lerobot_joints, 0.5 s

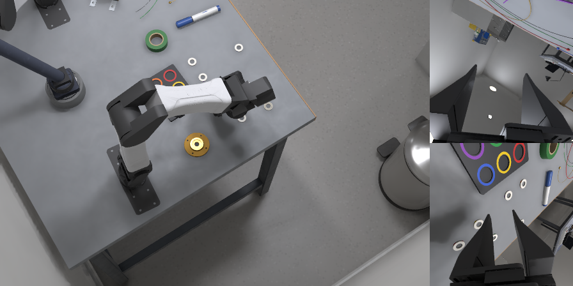R joints -3 3 120 49 52 4, 324 -205 76, 14 61 -78, 1 79 62, 35. L joints -48 -58 167 10 27 -8, 280 324 109, 93 -29 -22, 22 93 -30, 75. Camera 34 -789 1574, 16 29 -95, 89 -45 1
{"right_j1.pos": -2.6, "right_j2.pos": 3.2, "right_j3.pos": 119.6, "right_j4.pos": 48.8, "right_j5.pos": 51.9, "right_j6.pos": 3.5, "right_grip.pos": 47, "left_j1.pos": -48.2, "left_j2.pos": -58.1, "left_j3.pos": 166.6, "left_j4.pos": 10.5, "left_j5.pos": 27.4, "left_j6.pos": -8.4, "left_grip.pos": 100}

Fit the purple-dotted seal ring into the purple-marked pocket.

{"right_j1.pos": 10.9, "right_j2.pos": 9.2, "right_j3.pos": 110.6, "right_j4.pos": 51.1, "right_j5.pos": 64.6, "right_j6.pos": -1.0, "right_grip.pos": 47, "left_j1.pos": -48.2, "left_j2.pos": -58.1, "left_j3.pos": 166.6, "left_j4.pos": 10.5, "left_j5.pos": 27.4, "left_j6.pos": -8.4, "left_grip.pos": 100}
